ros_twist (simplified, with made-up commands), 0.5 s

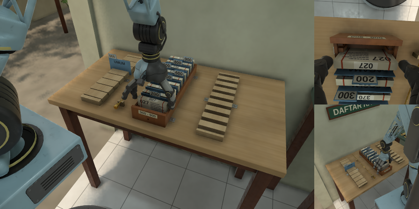R 528 -86 86, 0 1 -100, -13 99 1, 135, tips 0 -81 177, 30 107 169, 0 77 179, -30 107 170. Base. Camera -18 -456 613, 65 41 -64, 52 -85 -2

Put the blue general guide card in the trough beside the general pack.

twist: {linear: {x: 0.036, y: 0.061, z: 0.171}, angular: {x: 0.00, y: 0.00, z: 0.00}}
gripper: {position: 0.140}
thumb: {thumb_x: 0.000, thumb_y: -0.004, thumb_z: -0.003}
index: {index_x: 0.000, index_y: 0.020, index_z: -0.015}
middle: {middle_x: 0.000, middle_y: 0.002, middle_z: -0.001}
ring: {ring_x: 0.000, ring_y: 0.015, ring_z: -0.012}
cmd_vel: {linear: {x: 0.000, y: 0.000}, angular: {z: 0.000}}
